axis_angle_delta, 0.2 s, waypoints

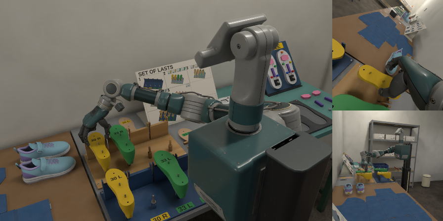R 634 166 147, 0 -1 -100, 12 99 -1, 65, tips 15 7 124, 24 87 126, 7 87 125, -10 40 66, -21 40 59. Base. Camera -324 462 880, 71 -46 -53, -56 -83 -3

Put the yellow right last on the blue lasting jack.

position: 0.0 0.0 -1.6; rotation: 0.04 0.19 -0.98 0.5; gripper: 6.5; thumb: 0.0 0.0 0.0; index: 0.0 0.0 0.0; middle: 0.0 0.0 0.0; ring: 0.0 0.0 0.0; little: 0.1 0.0 -0.1
base: 0.0 0.0 0.0
